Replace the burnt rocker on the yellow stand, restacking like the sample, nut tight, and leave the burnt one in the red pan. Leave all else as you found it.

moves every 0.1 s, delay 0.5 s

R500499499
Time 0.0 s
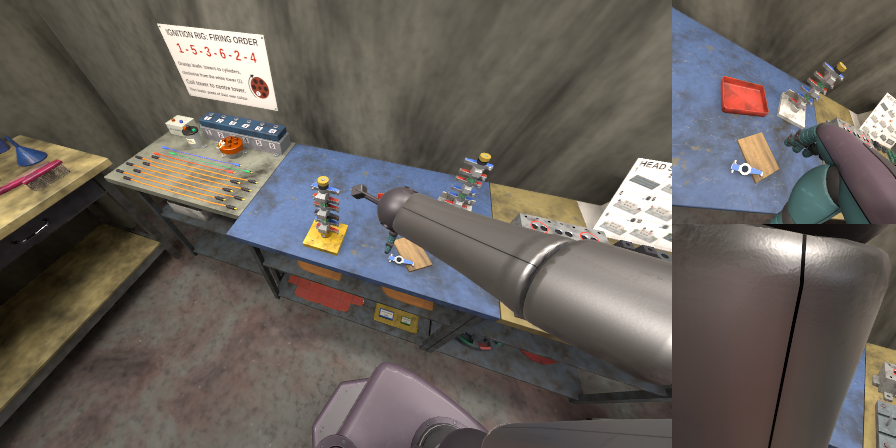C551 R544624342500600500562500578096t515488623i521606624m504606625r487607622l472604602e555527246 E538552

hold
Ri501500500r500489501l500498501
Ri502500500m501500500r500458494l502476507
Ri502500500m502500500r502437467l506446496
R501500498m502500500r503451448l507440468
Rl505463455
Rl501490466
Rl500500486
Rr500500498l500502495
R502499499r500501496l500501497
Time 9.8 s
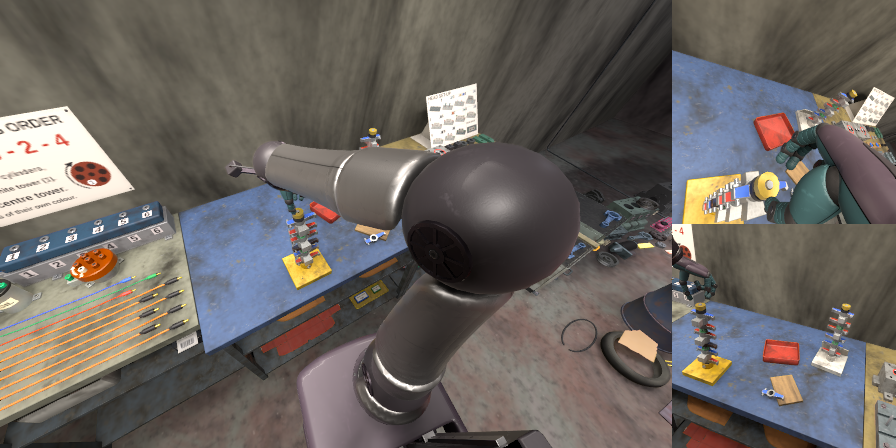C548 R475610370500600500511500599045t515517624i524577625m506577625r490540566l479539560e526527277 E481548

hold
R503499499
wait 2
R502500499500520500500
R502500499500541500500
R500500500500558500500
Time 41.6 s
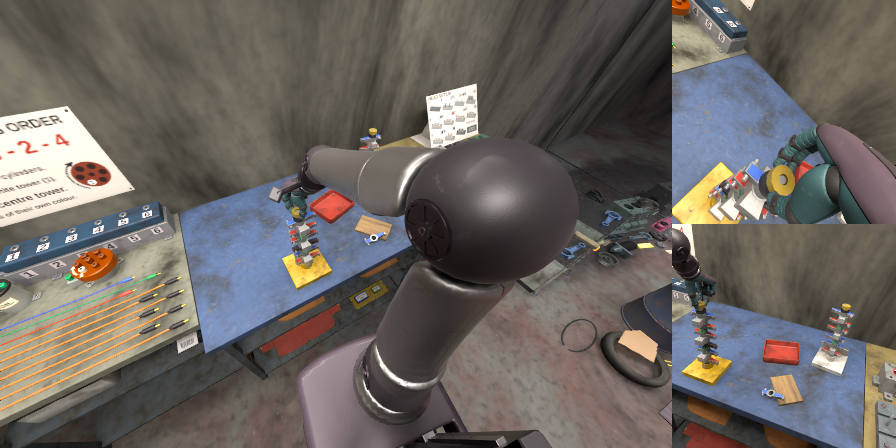C548 R475618370501600500426501567025t515526624i524566625m506567625r490543555l478542551e528527281 E481548

R502499499499428501500
R501499499499428500500
R501499500499429500500
R501499500499429500500
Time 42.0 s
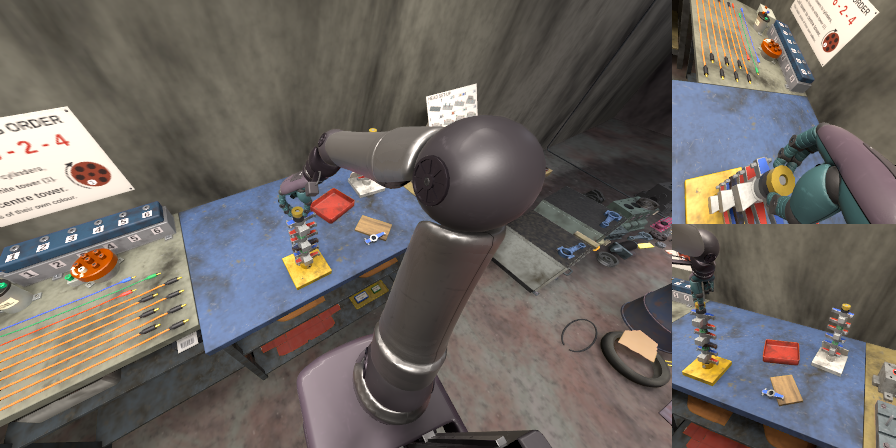C548 R475618370501600500401501514025t515526624i524566625m506566625r490543555l478542551e532529293 E481548

R501499500499431500500
R501499499499433500500
R501499499500442500500t501513497i499493498m500493498
R501499499500458499500t500502500i500499500m500499500
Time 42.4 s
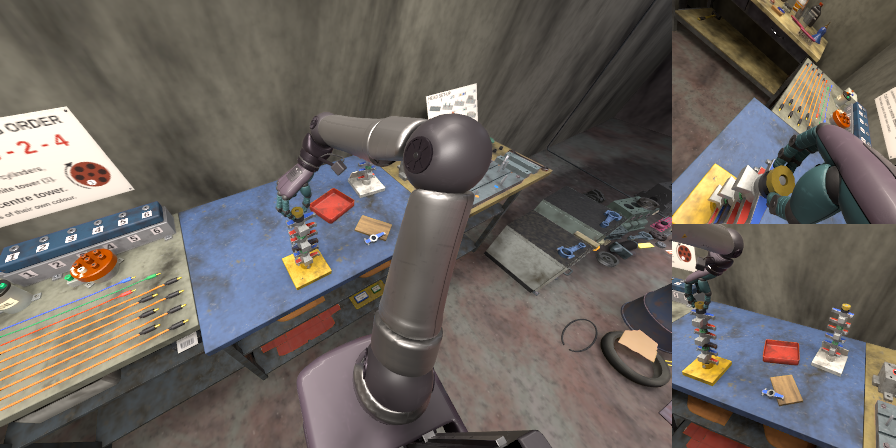C548 R475618369500600501427501431025t515526624i524565625m506566625r490543555l478542551e535541318 E481548

R501499499500475499500t500498500i500502500m500502500
Rt500497500i500504500m500504500
Rt500493500i500509500m500508500r500499501l500499501
Rm500507500r500499502
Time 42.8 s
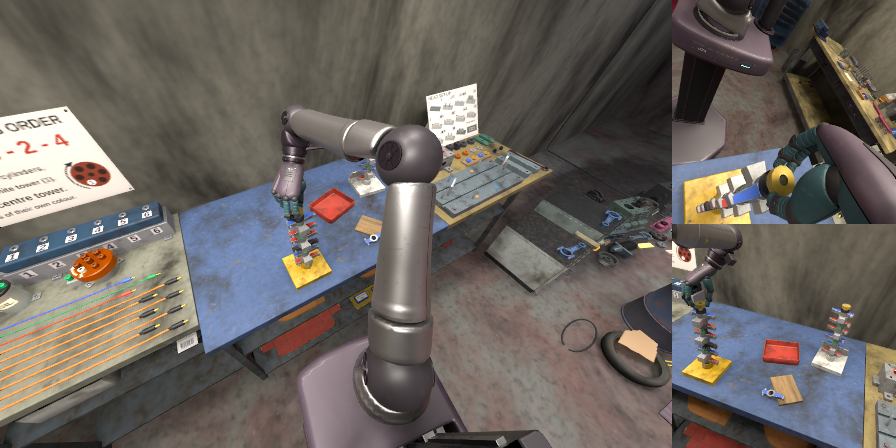C548 R475618369499600500486500401025t515526624i524565625m506566625r490543555l478542551e530549329 E481548

Rt500497500m500504500r500498506l501498505
Ri500501500r500499504l501499504
R501499499500502500500r500499506l501498504
R501500499500518500500r500499505l501498503
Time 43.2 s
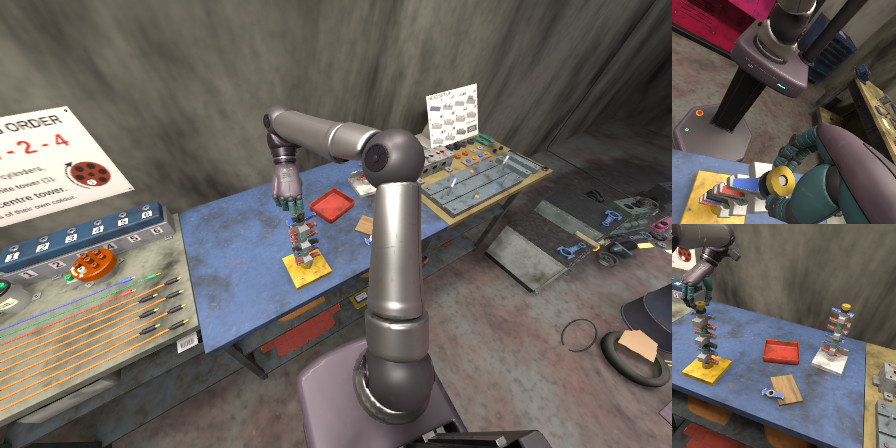C548 R475618370500600500515500401035t515521625i524571626m507571626r490543556l478542551e525552332 E481548

R501500499500539500500l501499503
R502499499500557500500r500500502
R502499499500567501500r500500501l500501501
R502498499500570501500l500501501
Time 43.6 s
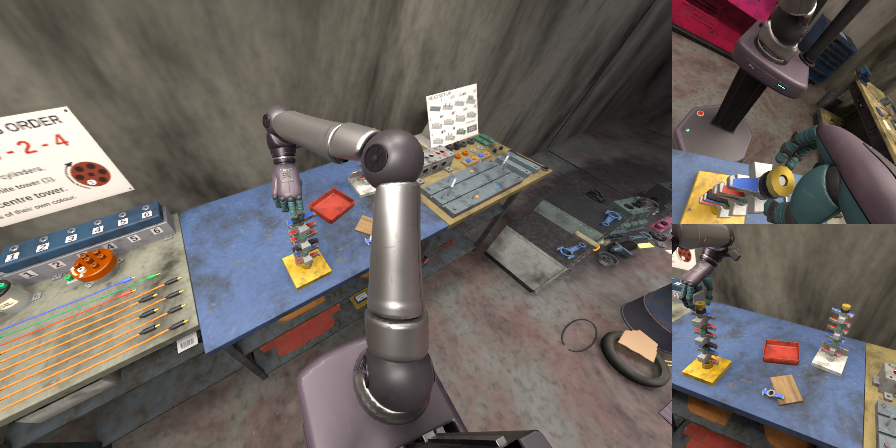C548 R475618370500600500515500401042t515518625i524575626m507575625r490541561l479540555e525552332 E481548

R501499499500572501500
R501499499500572501500
R501499500500572501500
R501499500500572500500
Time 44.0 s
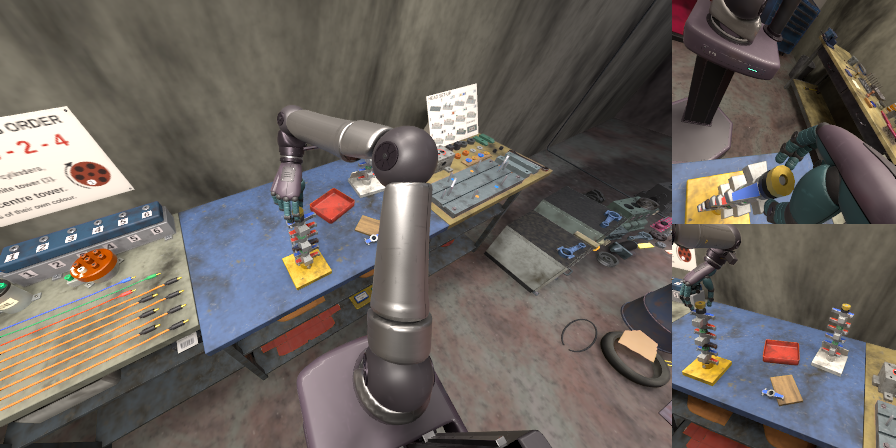C548 R475618369501600500475500403042t515518625i524575626m507575625r490540565l479538558e529550330 E481548

R502500500500571500500
R502500499501569500500
R502499499501565501500t500504500i500495500m500496500
R502499499501551501500t500506500i500494500m500495500
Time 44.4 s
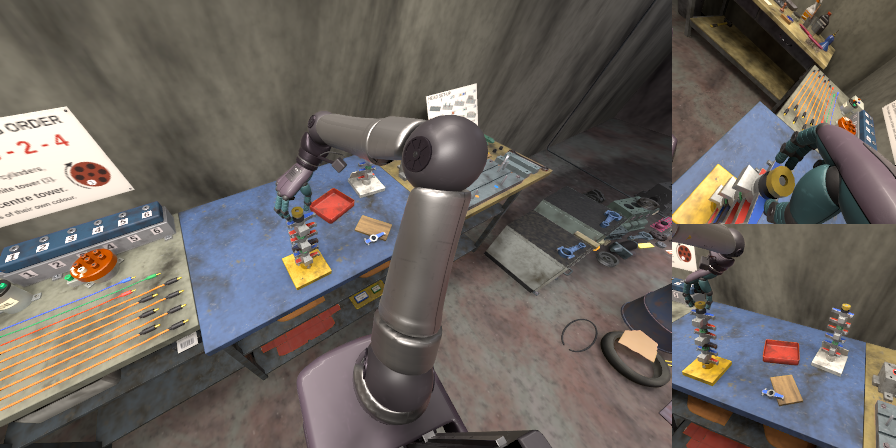C548 R475618369500600500409500458042t515518625i524575626m507575625r490540566l479539559e537537311 E481548

R502499500501533501500t500506500i500494500m500494500
R501499500501517500500t500505500i500494500m500494500
Rt500505500i500494500m500494500
Rt500501500i500498500m500499500
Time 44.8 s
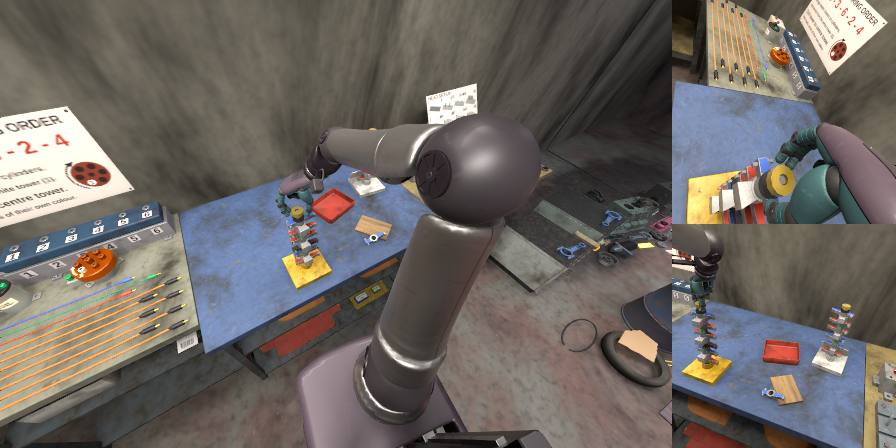C548 R475618370501600499406501533040t515519625i524574626m507574626r490540566l479539559e532529291 E481548

R501499499500499500500t501509498i499496499m500497499
R502500499500483500500t502517495i498493497m499493497r500500497l500500498
R501499499500462500500t502523493i498489497m499490496
R501499500500443500500r500500497l501500497
